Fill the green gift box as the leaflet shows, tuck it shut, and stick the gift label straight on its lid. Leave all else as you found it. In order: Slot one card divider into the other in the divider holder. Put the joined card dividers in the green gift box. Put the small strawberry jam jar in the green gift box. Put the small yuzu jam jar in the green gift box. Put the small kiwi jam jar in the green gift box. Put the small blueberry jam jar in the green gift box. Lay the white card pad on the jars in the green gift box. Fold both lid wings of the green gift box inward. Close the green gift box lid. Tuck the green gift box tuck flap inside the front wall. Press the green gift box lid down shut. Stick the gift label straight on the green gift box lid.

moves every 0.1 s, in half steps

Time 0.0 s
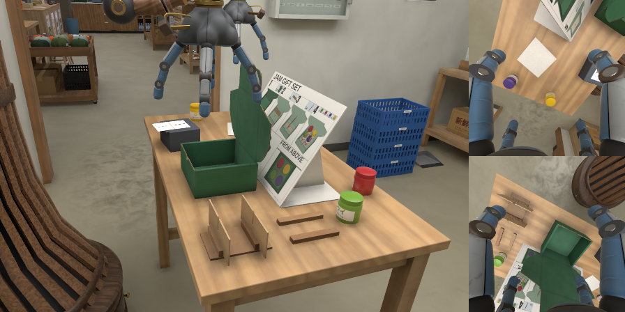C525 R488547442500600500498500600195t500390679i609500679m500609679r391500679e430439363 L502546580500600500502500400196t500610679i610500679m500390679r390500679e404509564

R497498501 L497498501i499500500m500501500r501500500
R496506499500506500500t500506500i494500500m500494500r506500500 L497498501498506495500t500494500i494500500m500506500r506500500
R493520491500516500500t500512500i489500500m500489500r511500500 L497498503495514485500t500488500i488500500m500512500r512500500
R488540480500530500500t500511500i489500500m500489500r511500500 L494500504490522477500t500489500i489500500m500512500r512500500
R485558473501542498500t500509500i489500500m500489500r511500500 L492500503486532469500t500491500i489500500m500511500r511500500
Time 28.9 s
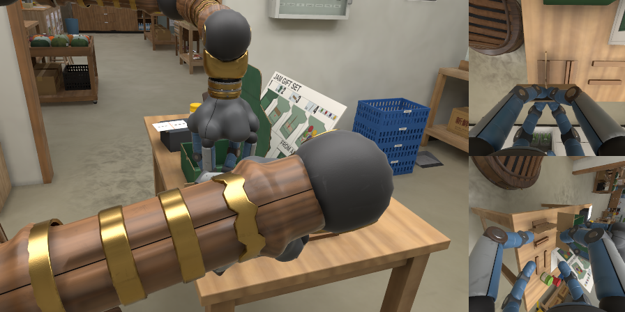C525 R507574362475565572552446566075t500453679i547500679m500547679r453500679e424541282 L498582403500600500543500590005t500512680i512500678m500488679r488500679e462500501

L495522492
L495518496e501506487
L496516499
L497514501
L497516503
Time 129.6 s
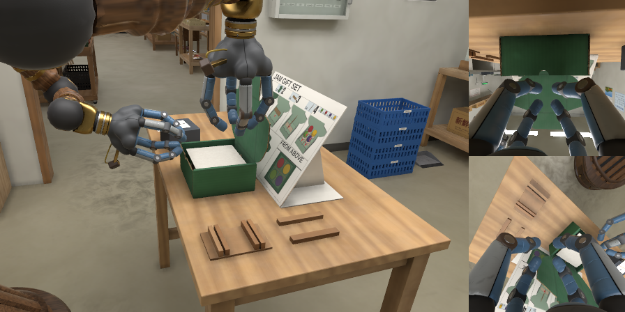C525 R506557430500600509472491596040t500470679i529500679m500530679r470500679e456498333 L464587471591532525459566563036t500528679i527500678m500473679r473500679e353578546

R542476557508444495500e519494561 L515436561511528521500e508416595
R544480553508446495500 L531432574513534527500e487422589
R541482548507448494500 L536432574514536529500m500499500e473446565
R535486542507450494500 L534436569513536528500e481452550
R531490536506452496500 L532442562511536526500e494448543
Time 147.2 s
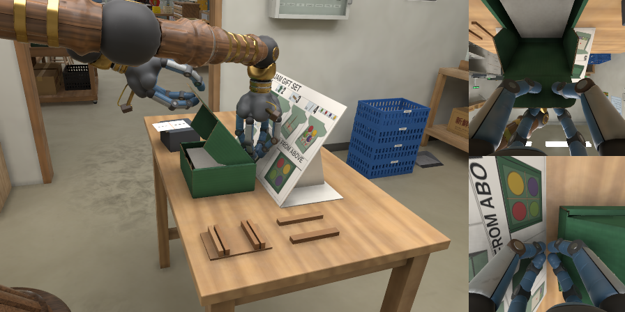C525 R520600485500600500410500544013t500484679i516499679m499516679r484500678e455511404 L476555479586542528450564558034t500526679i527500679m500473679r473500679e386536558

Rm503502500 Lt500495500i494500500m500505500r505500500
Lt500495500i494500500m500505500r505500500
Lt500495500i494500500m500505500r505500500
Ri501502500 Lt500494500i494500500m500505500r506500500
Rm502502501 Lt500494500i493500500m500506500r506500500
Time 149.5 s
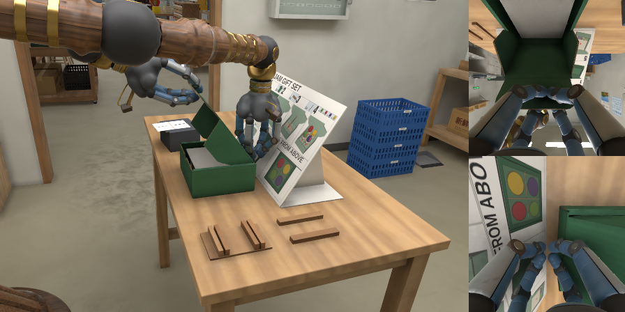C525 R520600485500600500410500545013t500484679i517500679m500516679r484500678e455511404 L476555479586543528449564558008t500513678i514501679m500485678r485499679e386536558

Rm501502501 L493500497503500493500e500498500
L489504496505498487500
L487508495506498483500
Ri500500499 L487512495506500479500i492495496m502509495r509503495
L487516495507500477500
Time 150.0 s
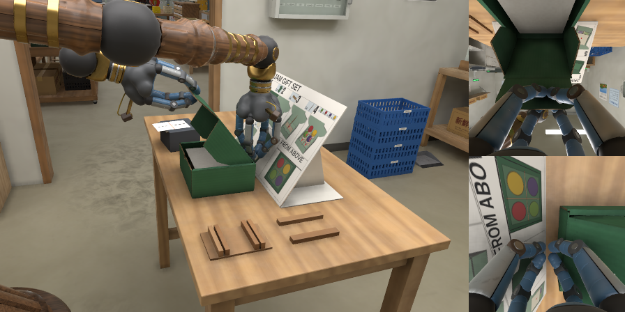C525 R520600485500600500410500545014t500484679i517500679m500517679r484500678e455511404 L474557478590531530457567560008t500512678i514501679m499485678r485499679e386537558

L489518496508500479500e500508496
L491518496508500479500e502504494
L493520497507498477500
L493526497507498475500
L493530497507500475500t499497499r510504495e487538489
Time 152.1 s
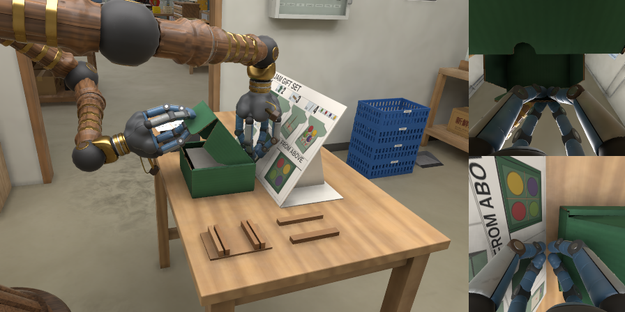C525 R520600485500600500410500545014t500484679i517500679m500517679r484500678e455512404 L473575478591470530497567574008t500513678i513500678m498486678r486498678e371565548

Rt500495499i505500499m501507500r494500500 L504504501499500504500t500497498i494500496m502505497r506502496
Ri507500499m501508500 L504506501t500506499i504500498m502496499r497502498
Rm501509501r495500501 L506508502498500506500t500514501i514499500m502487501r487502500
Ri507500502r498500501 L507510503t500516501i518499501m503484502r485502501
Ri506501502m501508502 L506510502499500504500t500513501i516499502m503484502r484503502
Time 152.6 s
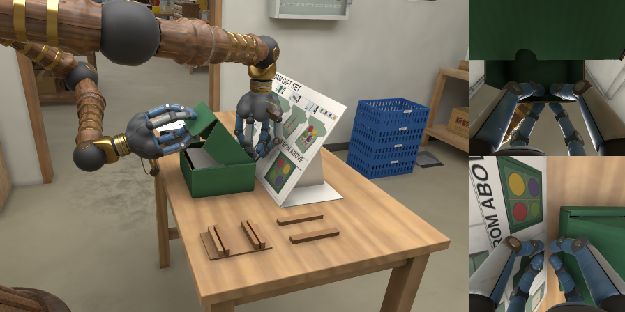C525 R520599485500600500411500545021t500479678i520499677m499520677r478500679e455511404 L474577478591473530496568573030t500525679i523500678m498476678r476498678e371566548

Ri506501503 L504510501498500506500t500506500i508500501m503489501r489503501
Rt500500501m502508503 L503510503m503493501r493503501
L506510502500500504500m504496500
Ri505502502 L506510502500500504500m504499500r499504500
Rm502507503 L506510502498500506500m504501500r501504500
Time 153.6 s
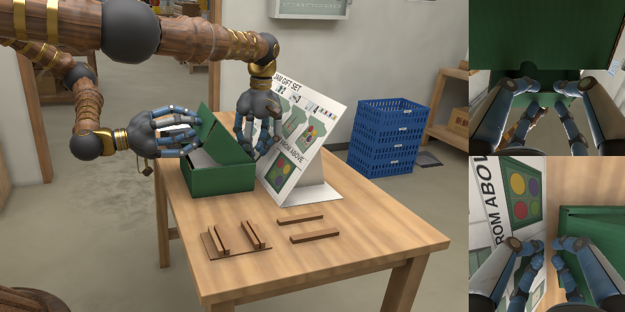C525 R520597486500600500410500544028t500479679i526501680m501527681r478500679e455510404 L475582479595494531482571569046t500531679i531500679m501465680r467501679e368566550

R466438487i497499499m500497499 L498504499490500532500m502506498r504501499
R448432480500502500500i496499499m499495498 L496502499490500532500m501505499r503500499
R438430478i496499499e516466442 L496500499490500531500e502492505
R438436478m499497499e511466449 L497498497490500531500m498500500r502500499
R443444480e508472462 L496498499490500531500m498499500r500499500
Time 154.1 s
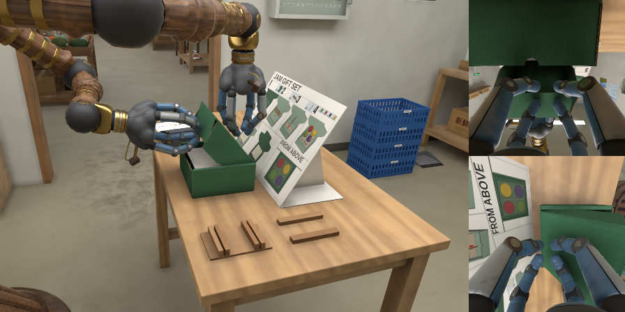C525 R506579481502600500411502545025t500479679i522500679m500523679r478500679e461501386 L474584478592524530462569562040t500531679i531500679m501472678r471502678e368564552

R456458485 L496498499493500525500m498498500r498498500
R471472491 L498500499493500519500m499498501
R477492493 L496504499494500515500m500498501r498499501
R479508494 L493508497497500514500
R481514493 L491512496497500514500
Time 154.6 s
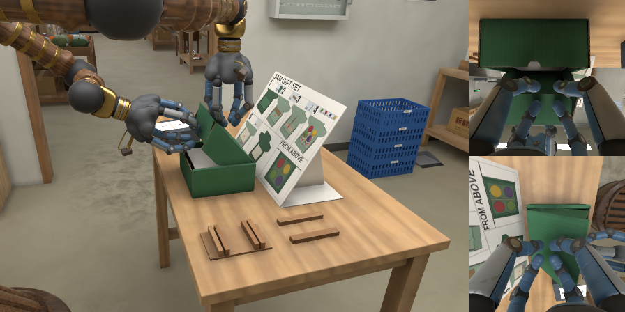C525 R498574478501600500411501545022t500479679i520499679m499521679r478500679e461498380 L473585478586542528450564558041t500531679i531500679m500470678r470500678e368564552

R483512494 L489514496494500515500m500498501
R483512494499500502500i502502501 L487516495494498515500m500497501
R483512494m502502501 L487516495496500516500r498499501
R485514494i503502501 L489514496497500514500e503498499
R487514495m502503501 L488514498496500511500e501498498
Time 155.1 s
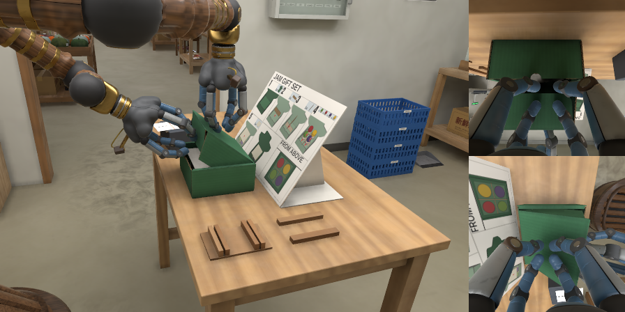C525 R495577477500600500411500545022t500479679i520499678m499520678r478500679e462501378 L470590477580554526442560555042t500531679i531500679m500469679r470500679e368565551

R487514495i504502501 L488512498496500509500m500498501
R485516494m503503501 L489512496496500509500
R485516494 L489512496496500509500
R487516495 L489510496499500508500
R488514498i504502502m503504502 L489510496
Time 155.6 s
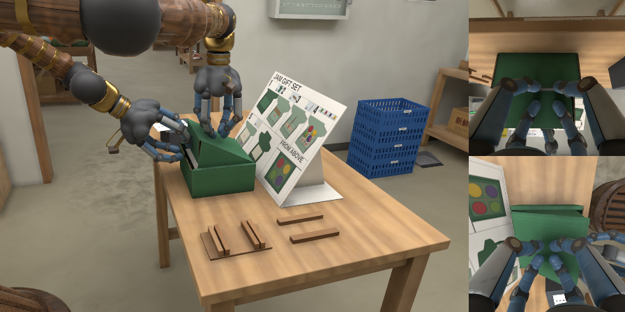C525 R492581476500600500411500545022t500479679i521500678m499521678r478500679e461503376 L467594476575562524437556554042t500531679i531500679m501469679r470500679e367566550

R488514498e499504502 L491510496
R491512496i504502502 L493506497
R493508497i504502502m502505502 L494504498
R494506498
Ri505502502m502505502 Lm499499501r498500500
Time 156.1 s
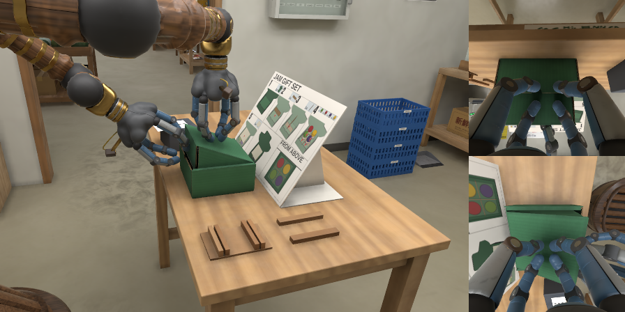C525 R490584475500600500411500545022t500479679i521500678m500520678r478500679e461503375 L464596475574563524436555554043t500531679i531500679m500469679r469500679e366568550

hold
Ri506502503m502506503 Lm499499501
L498500499
R498502499 L494500498
R498498499m503507504 L491500496r500500501
R498494499i507502503m502507503 L488500498m499499500r501500500
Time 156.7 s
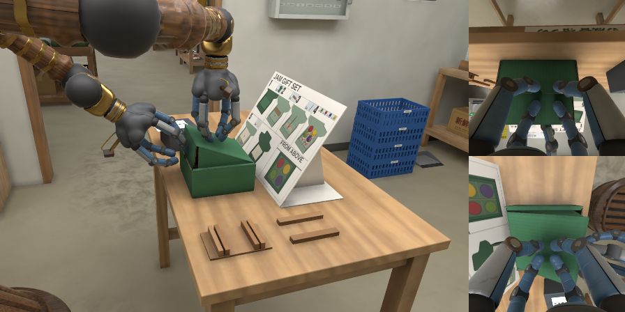C525 R490583475500600500411500545024t500479679i523501679m501522679r478500679e461503376 L463597475574563524436555554042t500531679i531500679m500469679r468500679e366568550

R500492500i506501503 L488498498
L491498496
Ri501500501m500501500 Lm500501500
Ri500499500m499497499 Lm501501500
R498498499i499499499m498496498
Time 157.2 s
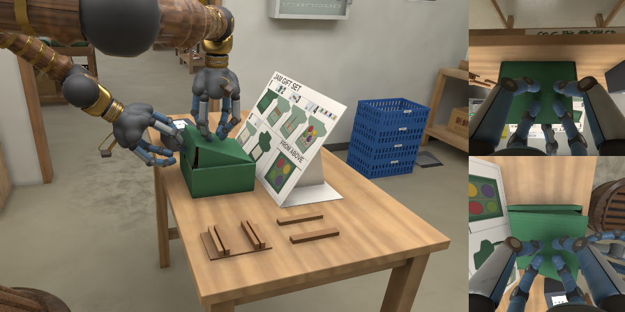C525 R491583476500600500411500545027t500479679i526501681m501525680r478500679e461503376 L462597474574563524436555554042t500531679i531500679m500469679r469500679e365568550

Ri498499499m498496499
Ri497499499m499497499
Ri497499499
hold
Ri498500499 L500498500
hold
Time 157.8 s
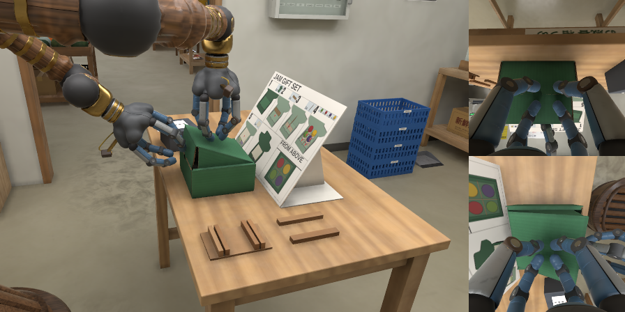C525 R491583476500600500411500545024t500479679i522500679m500522679r478500679e461503376 L462597474574563524436555554042t500531679i531500679m500469679r469500679e365568550

L498500499
L498500499
hold
hold
L483494494t500499500i499500500m500502499r501500500
R496500499 L469486492t500496499i494500498m500507497r506500498e497500503
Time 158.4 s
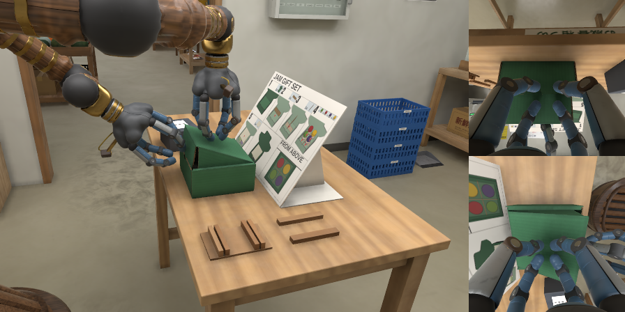C525 R491583476500600500411500545024t500479679i522500679m500522679r478500679e462503376 L461596474574563524436555554042t500531679i531500679m500469679r469500679e365569550

R493510497 L458478503t500498500i498500500m500503500r502500500e489496513
R490520498 L452472520t500499499i498500499m500503499r502500499e477492526
R490522498 L446466541501502509500t500496498i495500498m500505498r506500498e468480544
R491526496i502501501 L447466559504508519500t500499500i499500500m500501500r501500500e463466558
R491532496i504503503m502504503 L462480560505518532500t500497500i496500499m500504499r504500499e473454560
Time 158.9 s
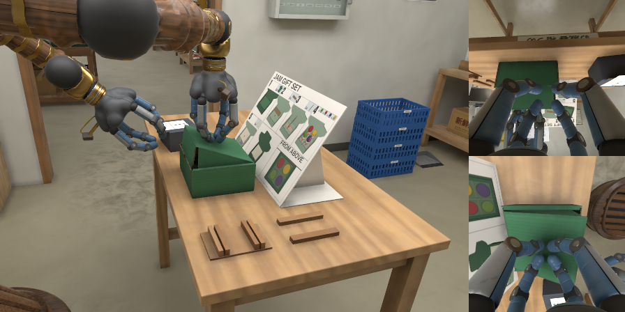C525 R489585475500600500411500545019t500479679i518497676m498517676r478500679e461504375 L449589480572566523435552555031t500526677i526500677m500476677r474500677e358564559

R493538497i506504504m504507504 L475496553508524546500t500497499i495500498m500505498r505500498
R493544495i509506506m505510506 L485502546510528551500t500501501i502500501m500497501r498500501
R493550495i512507507m505513507 L488504543508530550500i504500502m500495502r496500502
R491552495i515507509m506516509 L487506544512532546500
R492556493i518508510m507519511 L483510549517538539500
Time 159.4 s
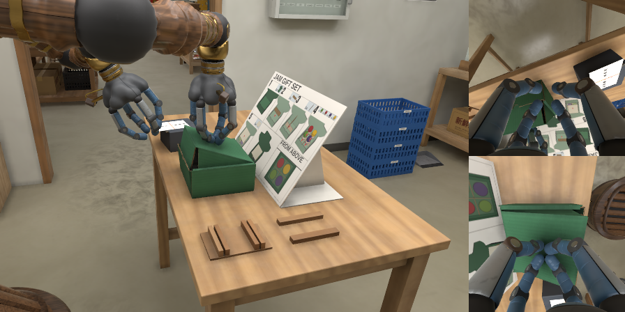C525 R488586476501600501411500546013t500479679i512496673m497512672r479500678e461506375 L440590495542590515439516577034t500527679i527500678m500473678r473500678e358549571

R490560494t500499500i521509511m507521512r499500501 L481512555522544528500t500501500
R490564494i523510512m507524513 L477512560525546514500
R490566494i526511512m508526513r498499501 L476514557529546503500
R503502499500500500500t500498500i529512513m508530514r497499502 L507498488496492500500
Ri531513514m508532515r496499502
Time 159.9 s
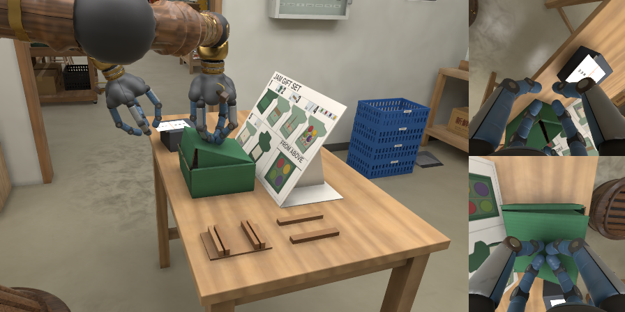C525 R489586476501600501411501546014t500479679i513497674m499513674r480500678e461506375 L435593508537591520467493594036t500528679i527500679m500473679r473500679e354539579

Ri521507507m504522507r498500501
Ri508504502m502509502r500501500
R490490498t500501501i500503500m501501500r501500500
Rt500502501i482493496m495481496r504500500
R494500498t500505500i476490493m494475493r506500499
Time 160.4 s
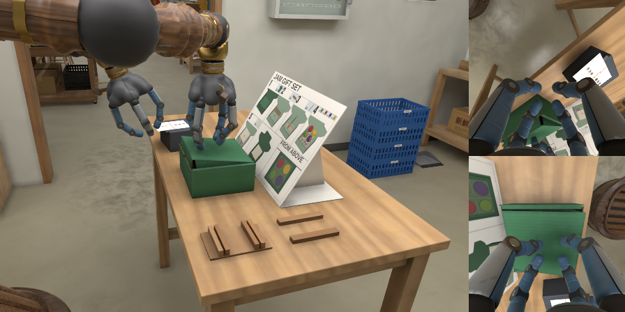C525 R488587476501600501411501546041t500478679i538509685m506538686r478500679e461506374 L437592503534593517457500590036t500528679i527500679m500473679r473500679e356540577

R490502498t500506500i478491494m494478494r506500500
R485500499t500504499i486496494m498486494r505500498
R485500499t500506497i487499494m499487494r508500496
R490504498t500501500i498499499m500498499r501500500
R495506496
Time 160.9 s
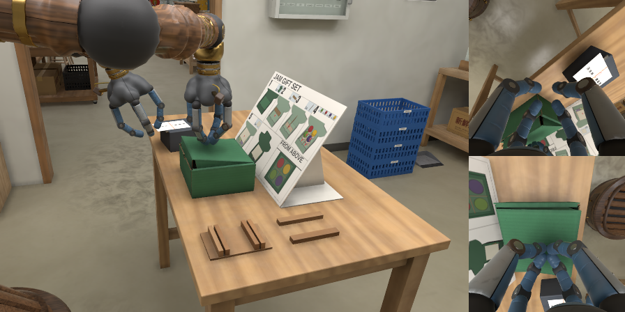C525 R486588476501600501411501546007t500486677i513500677m500513677r487500677e461507374 L437592503534593516457500590036t500528679i527500679m500473679r473500679e356540577

R499506497i503500502
hold
R499502497
R499504497
R499504497
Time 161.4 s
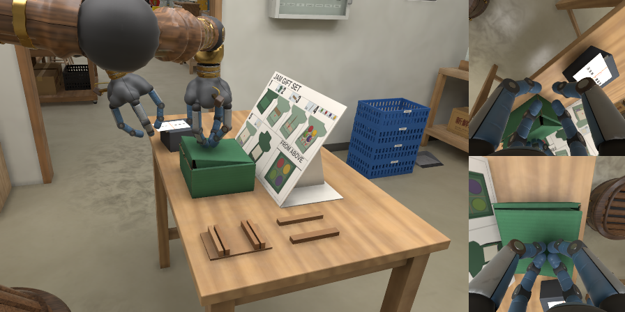C525 R486589476501600501411501546012t500484679i516500679m500515679r484500679e461508374 L437592503534593516457500590036t500528679i527500679m500473679r473500679e356540577

R496504499
R496504499
hold
R499502497
R499504497
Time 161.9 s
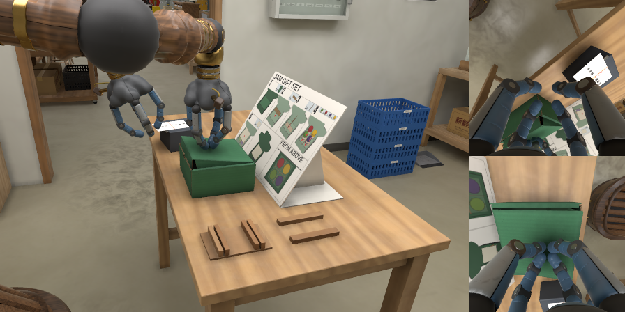C525 R486590476501600501411501546012t500484679i515500679m500515679r484500679e461509374 L437592503534593516457500590036t500528679i527500679m500473679r473500679e356540577

R499506497
hold
R499504497
hold
R499504497i501500501
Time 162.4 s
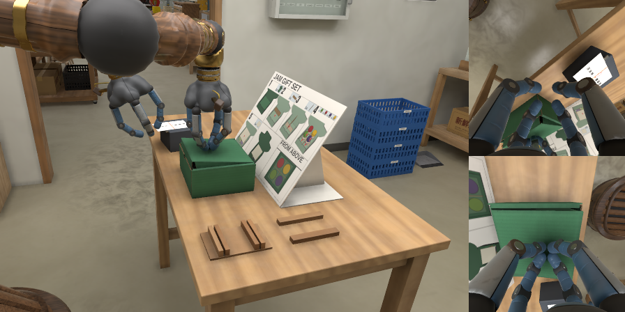C525 R486591476501600501411500546012t500484679i515500679m500515679r484500679e461509374 L437592503534593516457500590036t500528679i527500679m500473679r473500679e356540577

R499504497
R499504497
hold
R498502499
Ri502499501
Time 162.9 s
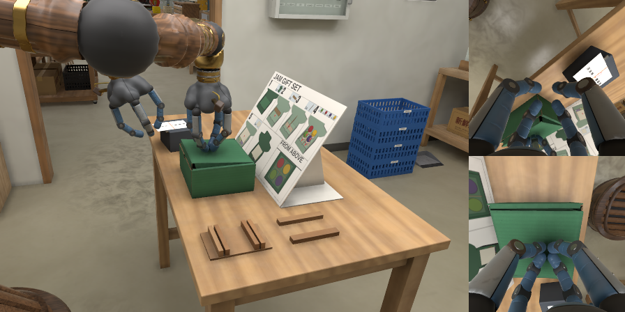C525 R486592476501600501411500546012t500484679i515500679m500515679r484500679e461510374 L437592503534593516457500590036t500528679i527500679m500473679r473500679e356540577

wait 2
R499500497
R499504497
R499506497
R499508497i502499500
R499506497
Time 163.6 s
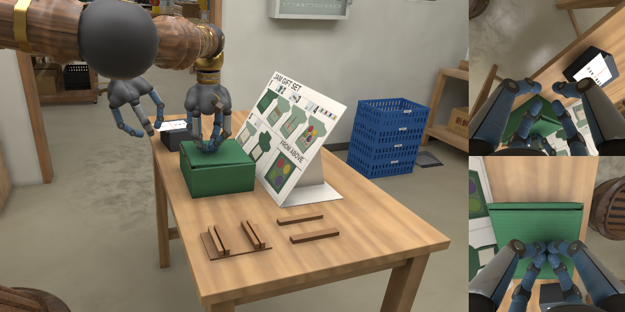C525 R486593476501600501411500546012t500484679i515500679m500515679r484500679e461511374 L437592503534593516457500590036t500528679i527500679m500473679r473500679e356540577

R499506497
R499506497i502500501
R499506497
R499506497
R498508499
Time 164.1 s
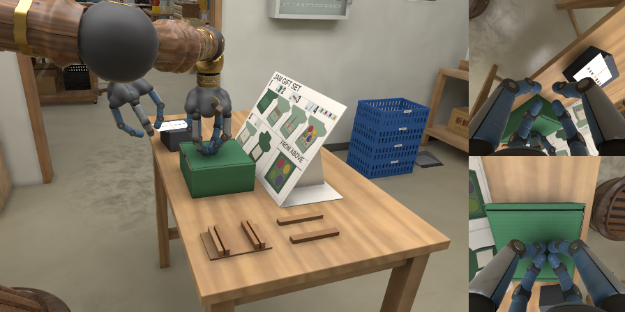C525 R486595476501600501411501546011t500485679i517500679m500515679r484500679e461512374 L437592503534593516457500590036t500528679i527500679m500473679r473500679e356540577

hold
Ri499500500
hold
hold
R499490497r499500500 L493502506508506495500
R499476497t500496500i502500500m500503500r496500500 L489504517520514488500
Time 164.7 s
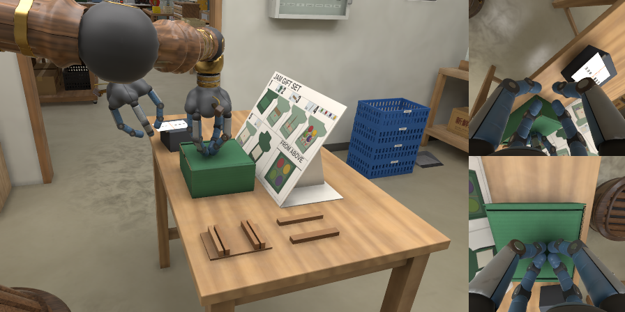C525 R486595476501600501411501546011t500485679i516500679m500515679r484500679e461512374 L437593504536592518459498591036t500528679i527500679m500473679r473500679e355540577

R503462493t500493500i506500500m500506500r493500500 L484506526529520486500
R511456483t500494500r494500500e503476493 L479508533539524483500e501452520
R528460466t500497500i504500500e503474480 L478510534542528480500
R544466448499500502500r499500500 L478510534542528480500
R552468437 L478512534542528480500
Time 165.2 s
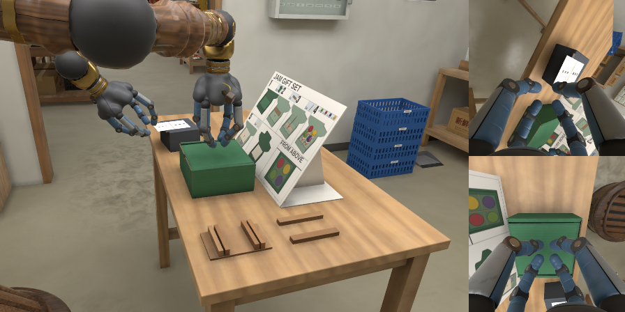C525 R494584467501600501411500546023t500478679i522500679m500521679r478500679e461506369 L432595515559571538480467592036t500528679i527500679m500473679r473500679e353528583

R556468434 L480512535541528482500
R553468439e500480468 L479510537539526481500
R547472445 L479510537539526481500
R535478460 L482508530532522484500e490490505
R521486474499500502500 L486506520524516488500e471512508
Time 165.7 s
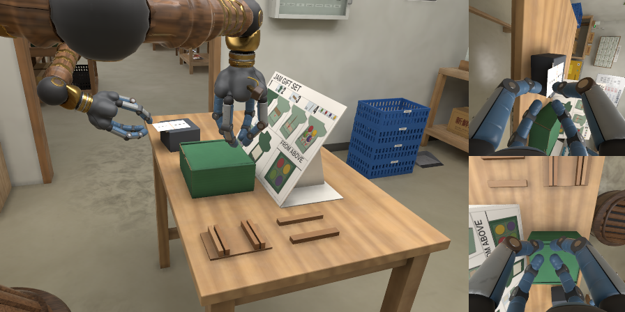C525 R506577454500600501411500545024t500478679i522500679m500521679r478500679e461501359 L428597524578547542493441580036t500528679i527500679m500473679r473500679e352519586

R508492486 L492504510513508494500e479514505
L497500503
hold
hold
R499498497 L508504501e494510500
L517510506e485518499
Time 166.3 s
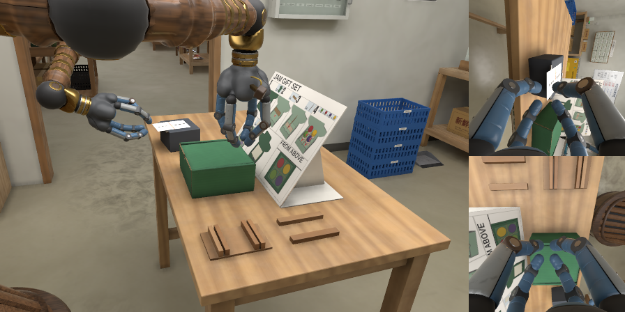C525 R507576452500600500411499545024t500478679i522500679m500521679r478500679e461501358 L428598526580543541494436577036t500528679i527500679m500473679r473500679e349521587

L524512511501500498500e477526500
L526512510501500498500e485520499
L526510510
L524504509
L521500508
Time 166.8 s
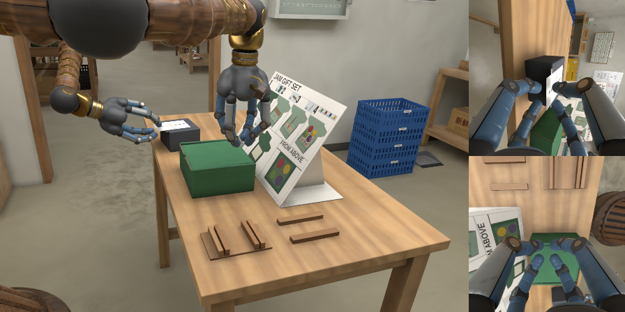C525 R507576452500600500411499546024t500478679i522500679m500521679r478500679e461501358 L436601529581542542494436577036t500528679i527500679m500473679r473500679e346525587

L516500508
L509500505
L502498501
hold
Lt500498500i498500500m500502500r502500500
Lt500495500i496500500m500504500r505500500
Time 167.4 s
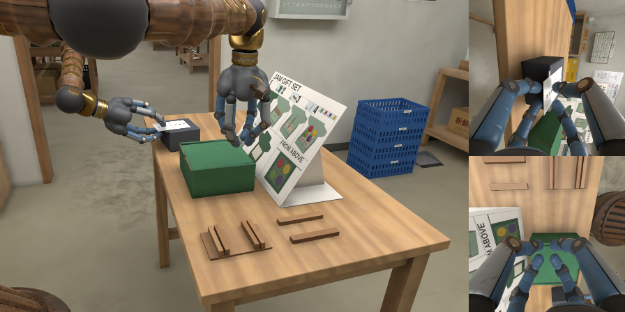C525 R507576452500600500411499546024t500478679i522500679m500521679r478500679e461501358 L438601531581542542494436577035t500527679i527500679m500473679r473500679e347524587

Li495500500m500505500
Lt500495500i495500500m500505500r505500500
Lt500495500i495500500m500505500r505500500
Lt500499500i499500500m500501500r501500500
Lt500497498i494500497m500506497r506500497
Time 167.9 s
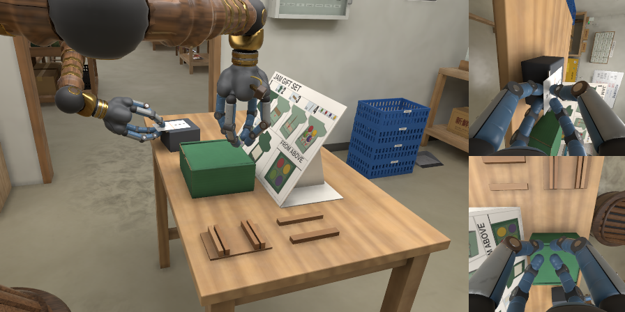C525 R507576452500600500411499546024t500478679i522500679m500521679r478500679e461501358 L438601531581542542494436577019t500520678i519500678m500481678r481500678e346524587

Lt500499500i498500500m500502500r502500500
Lt500498500i497500499m500503499r504500499
Lt500497499i496500498m500504498r504500498
Lt500499501i500500501m500501501r501500501
Lt500497501i498500502m500502502r502500502
Lt500497501i499500502m500501502r501500502
Lt500495500i496500500m500505500r505500500
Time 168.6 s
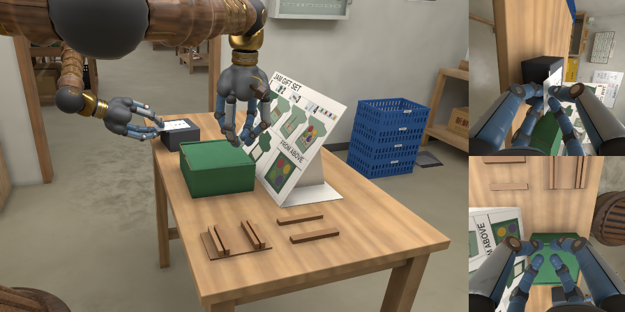C525 R507576452500600500411499546024t500478679i522500679m500521679r478500679e461501358 L438601531581542542494436577013t500516679i517500679m500484679r484500679e346524587

Lt500495500i494500500m500506500r501500500
Lt500499500m500506500r500500499
Li494500499m500501499
Lt500496497i495500496m500505496r506500497
Lt500494497m500506496r508500497
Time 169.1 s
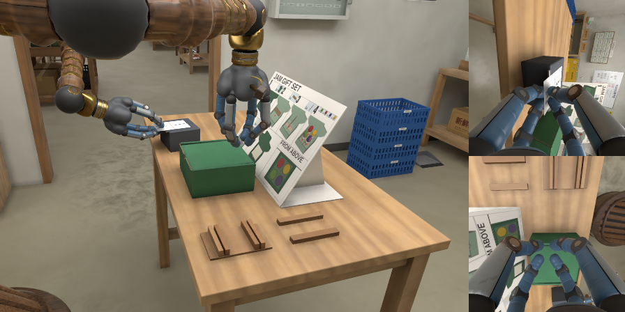C525 R507576452500600500411499545024t500478679i522500679m500521679r478500679e461501358 L438601531581542542494436577007t500514679i512500680m500487679r485500679e346524587

Lt500495498i497500497m500505497r507500498
Lr506499498
Li495501497m499506497
Lt500495498r506498497
L499498497
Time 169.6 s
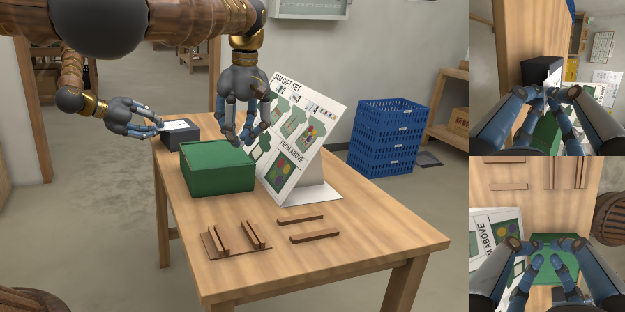C525 R507576452500600500411499546024t500478679i522500679m500521679r478500679e461501358 L438601531581542542493436577006t500513679i513500678m500488679r487501679e346524587

L498488499
L500478500499500502500
L504468501t500497498i497501499m500505498r505500498
L507460503m500504498
L507454503
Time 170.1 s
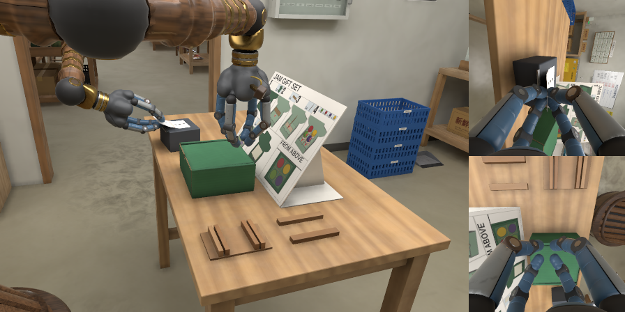C525 R507576452500600500411499546024t500478679i522500679m500521679r478500679e461501358 L440595532580543542494436577005t500512679i512500678m500488679r488500679e346519588

L506448502
L504438500r504500497
L507432494e508454507
L522444470502502501500
L542464441502504501500
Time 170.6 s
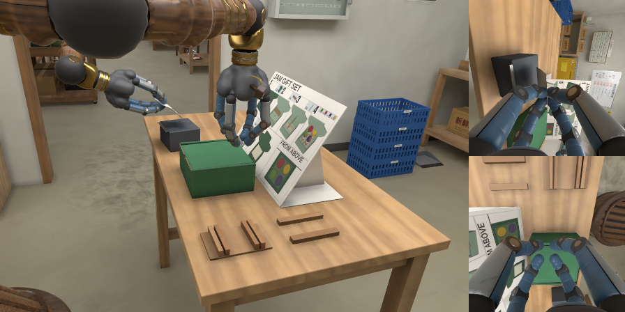C525 R507576453500600500411499545024t500478679i522500679m500521679r478500679e461501358 L443579530581543541495436577004t500512679i512500678m500488679r488501678e349509589

L555480423500504500500
L563488415501506498500
L561490414501506498500e591524447
L559490413500506500500e586522443
L559492413500506500500e581522439
